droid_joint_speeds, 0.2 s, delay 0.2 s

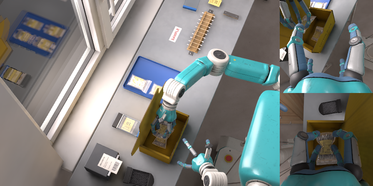R joints 110 21 -49 67 -83 79 -60, 527 132 146, 2 61 -79, 67 -60 -44, 46, tips 0 -30 123, 30 0 123, 0 29 123, -30 0 123. L joints 6 118 46 141 114 -44 135, 370 177 159, 50 -55 -67, -56 -80 23, 126, tips 0 73 123, 73 0 123, 0 -73 123, -73 0 123. Torso joints 155. Base. Camera 369 661 1808, 17 -36 -92, -93 -36 -3

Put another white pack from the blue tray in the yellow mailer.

[-0.05, 0.01, -0.02, 0.07, -0.03, -0.04, 0.02, 0.64, 0.000, 0.000, 0.000, 0.000, 0.000, 0.000, 0.000, 0.000, 0.000, 0.000, 0.000, 0.000, 0.00, 0.00, 0.00, 0.00, 0.00, 0.00, 0.00, 0.00, 0.000, 0.000, 0.000, 0.000, 0.000, 0.000, 0.000, 0.000, 0.000, 0.000, 0.000, 0.000, 0.000, 0.000, 0.000, 0.00]
